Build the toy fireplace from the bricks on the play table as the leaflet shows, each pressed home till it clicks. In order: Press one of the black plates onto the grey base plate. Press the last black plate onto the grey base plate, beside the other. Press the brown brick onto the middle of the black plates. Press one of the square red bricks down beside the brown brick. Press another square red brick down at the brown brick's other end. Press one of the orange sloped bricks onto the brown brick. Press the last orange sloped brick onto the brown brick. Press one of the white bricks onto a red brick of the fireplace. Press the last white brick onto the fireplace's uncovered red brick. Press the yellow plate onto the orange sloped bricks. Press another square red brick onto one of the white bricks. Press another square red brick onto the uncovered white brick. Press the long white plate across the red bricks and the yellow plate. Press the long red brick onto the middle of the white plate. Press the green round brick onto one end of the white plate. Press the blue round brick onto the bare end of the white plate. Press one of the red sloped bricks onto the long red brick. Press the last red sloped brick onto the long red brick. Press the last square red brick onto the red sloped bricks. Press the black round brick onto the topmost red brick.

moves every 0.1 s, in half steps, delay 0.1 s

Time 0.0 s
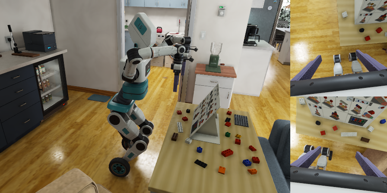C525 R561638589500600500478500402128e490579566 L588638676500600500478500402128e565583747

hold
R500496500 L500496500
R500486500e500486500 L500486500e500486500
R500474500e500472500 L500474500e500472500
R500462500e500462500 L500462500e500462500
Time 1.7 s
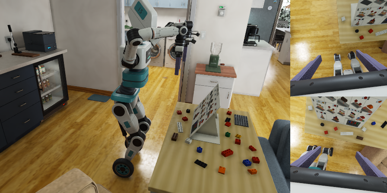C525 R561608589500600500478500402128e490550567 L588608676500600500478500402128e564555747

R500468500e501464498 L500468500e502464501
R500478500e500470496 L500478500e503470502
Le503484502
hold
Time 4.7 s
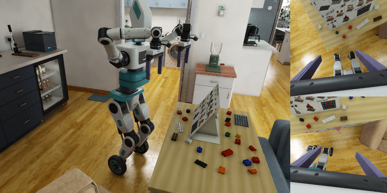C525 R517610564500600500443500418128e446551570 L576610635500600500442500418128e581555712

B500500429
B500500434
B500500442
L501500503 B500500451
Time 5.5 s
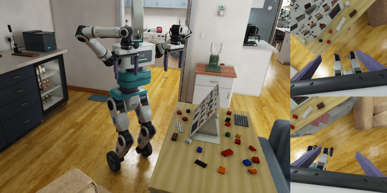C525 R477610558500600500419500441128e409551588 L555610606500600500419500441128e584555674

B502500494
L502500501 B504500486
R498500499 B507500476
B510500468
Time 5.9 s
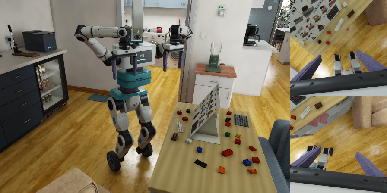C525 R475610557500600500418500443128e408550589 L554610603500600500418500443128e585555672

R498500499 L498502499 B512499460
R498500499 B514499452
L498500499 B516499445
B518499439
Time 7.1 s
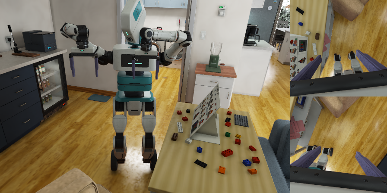C525 R409610559500600500400500501128e373551625 L500610550500600500400500502128e564555587

B523499422
B522499425
B521499429
B519499433
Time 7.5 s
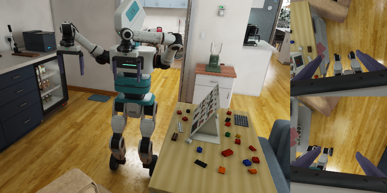C525 R389610568500600500402500522128e368551638 L477610541500600500402500522128e550555567

B517499439
B516499445
B514499452
R501500498 B512499459
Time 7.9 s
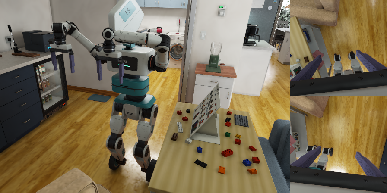C525 R373610580500600500408500539128e365551653 L454610537500600500408500539128e530555548

B510500467
L503500499 B507500476
R503500499 B504500484
R503500499
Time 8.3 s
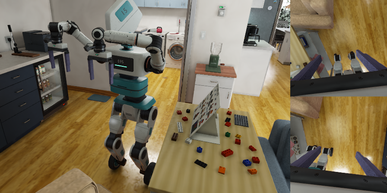C525 R366610587500600500412500548128e365551661 L443610536500600500412500548128e518555540

R501500498
hold
hold
L500500500
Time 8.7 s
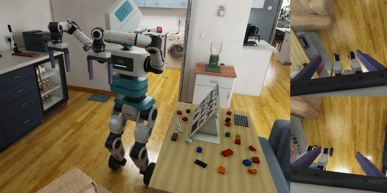C525 R366610587500600500412500548128e365550662 L443610537500600500412500548128e517555539

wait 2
L525514490500494500460
L554530477500488500460
L575542469500482500460
L583546464500478500500e584522485
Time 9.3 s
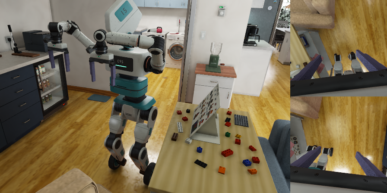C525 R366610587500600500412500548128e365551662 L450614533500600500410500543120e527558536

L587548464500476500460e588524490
L588548463500476500460e586528494
L588548463501478498471e581532498
L588548463501478498500e578536503
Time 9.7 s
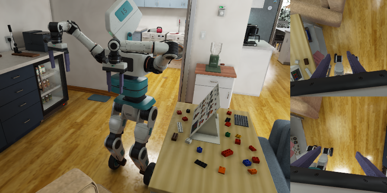C525 R366610587500600500412500548128e365550662 L467624526499600500404499528049e542562535

L587548464501476498500e577538507
L587548464500476500500e575542511
L588550463500476500500e571542515
L588550463499476497500
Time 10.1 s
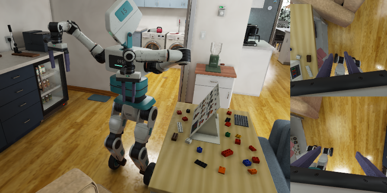C525 R366610587500600500412500548128e365551662 L486635518499600500401499510040e560571536

L586548463499476497500
L586548463501476498500
L588548463500476500500
L588550463498476499500
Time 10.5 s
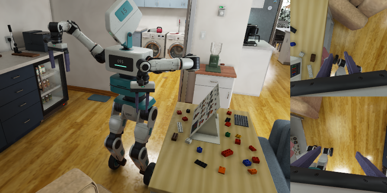C525 R366610587500600500412500548128e365550662 L506646510499600501400500492040e574582541

L588550463499476497500
L587548461499476497500
L586548463500476500500
L587548464500476500500
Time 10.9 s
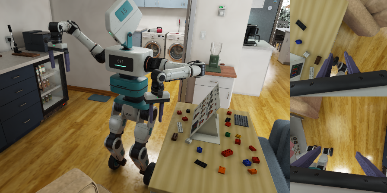C525 R366610587500600500412500548128e365550662 L527658500500600500404500471040e586594549

L587550464498476499500
L587550461498476499500
L587550461498476499500
L586550463498478499500
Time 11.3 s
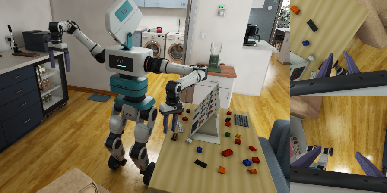C525 R366610587500600500412500548128e365550662 L544668493499600500410500456040e590598553

L586550463499478497500
L586552463499476497500
L586552463498476499500
L586552463498476499500
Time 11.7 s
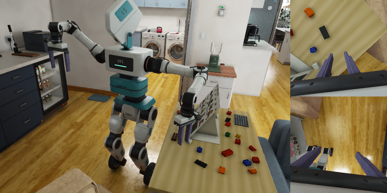C525 R366610587500600500412500548128e365550662 L563679485500600501419500441040e591600553

L580552465498476499500
L571552468498478499500
L554544477498484499500
L535532484498490499500
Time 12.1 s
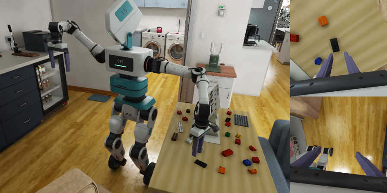C525 R366610587500600500412500548128e365550662 L581691477500600501431500427040e587601549

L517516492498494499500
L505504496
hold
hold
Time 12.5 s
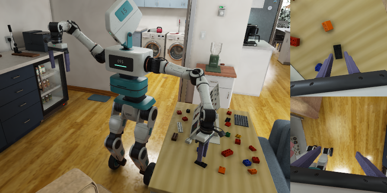C525 R366610587500600500412500548128e365550662 L586695475500600500435500424040e584602546

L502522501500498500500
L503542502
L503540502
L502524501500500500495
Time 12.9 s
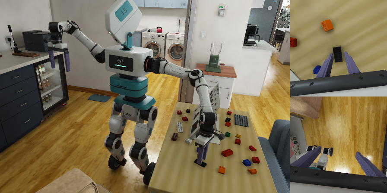C525 R366610587500600500412500548128e365550662 L587702475500600500436500423040e582604544

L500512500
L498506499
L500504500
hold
